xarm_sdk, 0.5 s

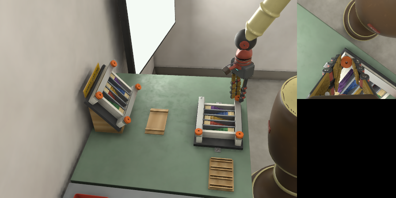R 346 -34 86, 0 1 -100, -63 78 0, 28. Base. Camera 451 1081 1022, 20 -73 -65, -98 -19 -8
arm.set_servo_cartesian([345.6, -34.3, 85.5, 179.8, 0.3, -141.1])
arm.set_gripper_position(178)
base.move(0.0, 0.0, 0.0)

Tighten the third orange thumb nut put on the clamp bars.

arm.set_servo_cartesian([345.7, -35.8, 86.0, 179.8, 0.0, -175.5])
arm.set_gripper_position(275)
